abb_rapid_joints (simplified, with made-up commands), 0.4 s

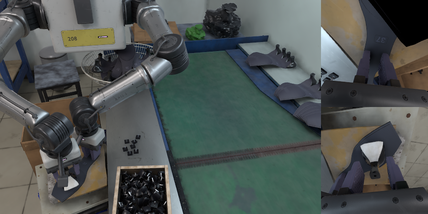R joints 85 14 -101 66 93 -81 31, 618 -74 55, -7 -4 -100, 35 -94 1, 45. L joints 87 11 -109 86 88 -70 41, 521 -7 20, 0 0 -100, -56 -83 0, 20. Torso joints 230. Camera 1155 109 677, -78 14 -61, 17 98 1
T_ROB_R: MoveAbsJ [85.0,14.4,-100.6,65.6,92.6,-81.4,30.6], v10, fine, tool0;
T_ROB_R: g_MoveTo 44.8;
T_ROB_L: MoveAbsJ [86.7,11.4,-109.3,85.7,88.0,-69.9,41.5], v10, fine, tool0;
T_ROB_L: g_MoveTo 19.9;
Set_torso [229.5];

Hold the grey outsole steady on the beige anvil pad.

T_ROB_R: MoveAbsJ [87.5,15.3,-99.1,67.3,93.6,-84.3,31.4], v80, fine, tool0;
T_ROB_R: g_MoveTo 84.8;
T_ROB_L: MoveAbsJ [86.6,11.4,-109.5,85.8,87.7,-69.6,41.7], v10, fine, tool0;
T_ROB_L: g_MoveTo 20.0;
